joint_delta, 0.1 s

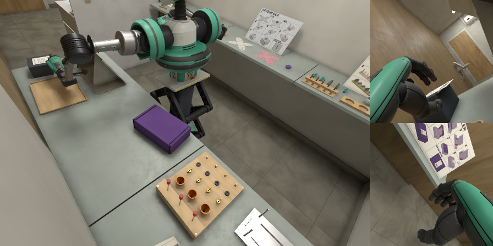R joints 38 63 -24 121 97 -66 -60, 454 -167 976, 38 13 -92, -5 99 12, 62, tips 15 8 124, 21 85 126, 4 86 125, -12 85 122, -27 88 109. L joints -18 99 -27 92 100 59 1, 508 549 910, 86 4 -51, -50 -3 -86, 36, tips 15 -21 124, 24 -73 125, 6 -73 125, -10 -40 66, -22 -39 59. Torso joints 239. Base. Camera -731 695 1574, 46 -51 -73, -65 -75 11

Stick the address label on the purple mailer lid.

Rt500500500i500499500m500501500r500500500l500500500 L527396583493497398398501t500500500i500500500m500500500r500500500l500500501 B500500500
